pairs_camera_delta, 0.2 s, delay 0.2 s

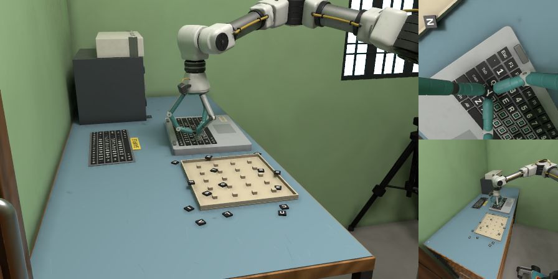R -39 1 1199, 0 95 32, -60 -25 76, 15, tips 0 -12 167, 13 7 168, -13 7 168. Base. Camera 415, 0 -95 -33

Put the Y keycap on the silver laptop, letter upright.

position x=-24 y=-20 z=+92 rotation rx=+0.5 ry=+23.6 rz=+7.7 grip=-15 thumb thumb_x=+0 thumb_y=+1 thumb_z=+0 index index_x=-7 index_y=-2 index_z=-4 middle middle_x=+6 middle_y=-2 middle_z=-4 | base forward=+0 left=+0 turn_left=+0.0
